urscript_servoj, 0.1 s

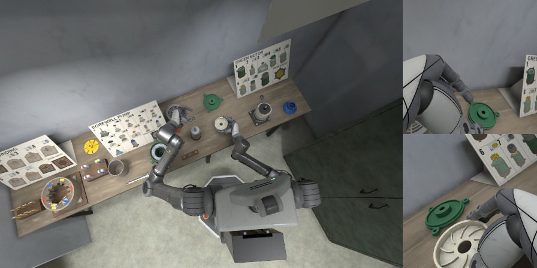R joints 7 12 -52 101 -33 -49 122, 557 40 51, 42 71 -57, 86 -51 0, 86, tips 10 0 135, 26 105 137, 7 100 135, -11 43 66. L joints 9 41 -2 139 46 -72 74, 553 240 289, 19 -75 -64, -97 -25 0, 21, tips 14 -25 134, 17 -77 135, 7 -47 80, -11 -44 71. Torso joints 812. Base. Camera 97 202 1436, 28 -1 -96, -7 -100 -1
servoj([0.1293, 0.2171, -0.9002, 1.7656, -0.5846, -0.8570, 2.1239]) # right
rq_move(43) # right
set_thumb([0.010, 0.000, 0.135]) # right
set_index([0.026, 0.105, 0.137]) # right
set_middle([0.007, 0.100, 0.135]) # right
set_ring([-0.011, 0.043, 0.066]) # right
servoj([0.1536, 0.7101, -0.0334, 2.4233, 0.8084, -1.2550, 1.2977]) # left
rq_move(204) # left
set_thumb([0.014, -0.025, 0.134]) # left
set_index([0.017, -0.077, 0.135]) # left
set_middle([0.007, -0.047, 0.080]) # left
set_ring([-0.011, -0.044, 0.071]) # left
set_torso([0.812])
set_base([0.000, 0.000, 0.0000])

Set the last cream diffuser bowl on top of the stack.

servoj([0.1577, 0.3170, -0.8784, 1.9084, -0.4652, -0.9296, 2.0728]) # right
rq_move(80) # right
set_thumb([0.010, 0.014, 0.135]) # right
set_index([0.026, 0.104, 0.137]) # right
set_middle([0.007, 0.088, 0.134]) # right
set_ring([-0.011, 0.044, 0.063]) # right
servoj([0.1530, 0.7090, -0.0351, 2.4231, 0.8060, -1.2547, 1.2972]) # left
set_thumb([0.015, -0.025, 0.134]) # left
set_index([0.017, -0.076, 0.135]) # left
set_ring([-0.011, -0.043, 0.071]) # left
set_base([0.000, 0.000, -0.0001])
